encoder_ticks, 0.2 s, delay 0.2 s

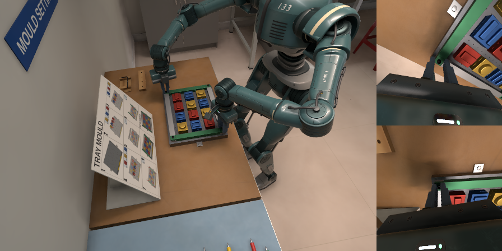R joints 66 29 -75 77 -111 88 141, 529 -161 50, 0 0 -100, -100 9 0, 9. L joints 70 45 -89 111 -108 82 73, 400 164 51, 0 0 -100, 9 -100 0, 22. Torso joints 430. Base. Camera 750 720 832, -22 -61 -76, -91 41 -6
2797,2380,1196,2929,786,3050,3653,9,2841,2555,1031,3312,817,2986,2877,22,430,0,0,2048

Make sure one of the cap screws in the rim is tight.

2780,2376,1223,2930,768,3065,3914,0,2841,2555,1031,3312,817,2986,2877,22,430,0,0,2048
